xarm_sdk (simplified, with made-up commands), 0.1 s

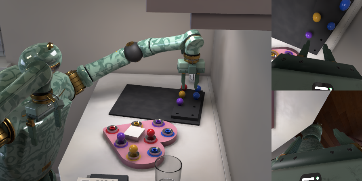R 369 -184 160, 0 0 -100, 0 -100 0, 110. L 646 435 121, -1 0 -100, 89 47 -1, 44. Base. Camera 1093 -946 808, -41 80 -44, 89 46 -1
right.set_servo_cartesian([369.2, -183.8, 159.6, 180.0, 0.1, 0.0])
right.set_gripper_position(850)
left.set_servo_cartesian([646.2, 435.1, 120.7, -179.4, -0.1, 117.7])
left.set_gripper_position(339)
base.move(0.0, 0.0, 0.0)

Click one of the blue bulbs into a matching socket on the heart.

right.set_servo_cartesian([369.2, -184.0, 159.5, 180.0, 0.1, 0.0])
left.set_servo_cartesian([653.2, 484.8, 114.8, -179.9, -0.4, 115.2])
base.move(-0.1, 0.0, 0.0)
